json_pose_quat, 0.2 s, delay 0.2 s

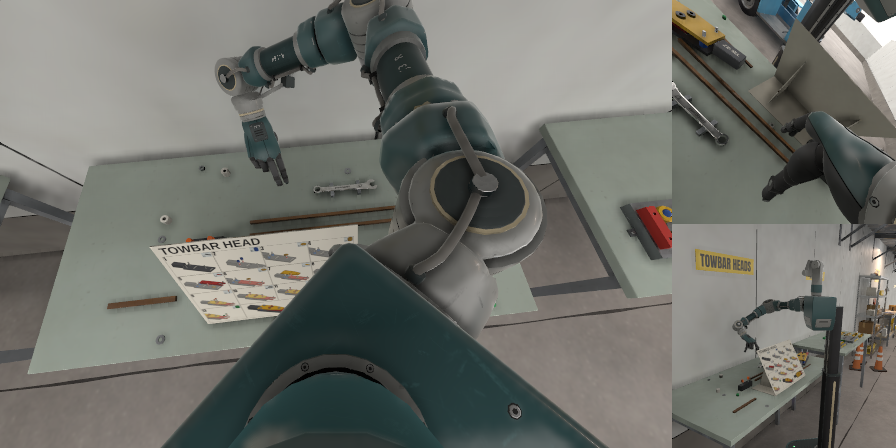R 465 -238 167, -2 0 -100, -86 51 2, 89, tips 15 -6 124, 24 96 127, 6 99 125, -10 40 66, -22 39 59. Base. Head -49 69. Camera 90 -48 732, 23 -27 -93, -76 -65 0
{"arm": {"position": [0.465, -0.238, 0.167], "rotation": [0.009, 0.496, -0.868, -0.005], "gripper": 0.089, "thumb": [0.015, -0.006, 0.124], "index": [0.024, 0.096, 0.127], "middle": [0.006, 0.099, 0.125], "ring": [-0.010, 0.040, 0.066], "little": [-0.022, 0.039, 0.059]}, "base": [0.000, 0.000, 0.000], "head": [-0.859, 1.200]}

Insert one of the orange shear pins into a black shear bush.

{"arm": {"position": [0.518, -0.157, 0.160], "rotation": [0.006, 0.440, -0.898, -0.004], "gripper": 0.062, "thumb": [0.015, 0.006, 0.124], "index": [0.024, 0.081, 0.125], "middle": [0.006, 0.080, 0.125], "little": [-0.021, 0.039, 0.059]}, "head": [-0.858, 1.200]}
